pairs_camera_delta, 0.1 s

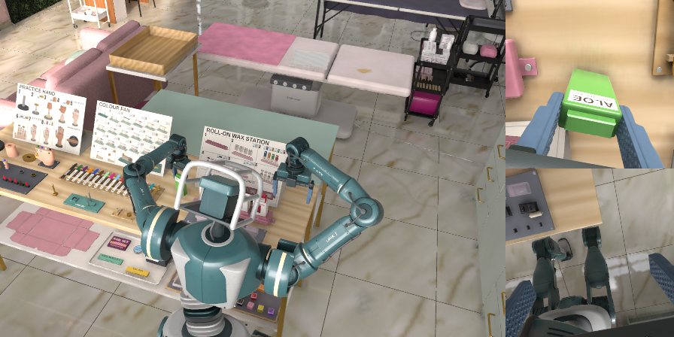R 138 96 1593, -4 77 63, 95 23 -23, 110. L -338 45 2105, -4 78 63, -82 -38 42, 50. Base. Camera 1466, 4 -77 -63

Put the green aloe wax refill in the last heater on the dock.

R: position x=+0 y=+0 z=+0 | L: position x=+0 y=-5 z=-4 grip=-8 | base forward=+0 left=+0 turn_left=+0.0
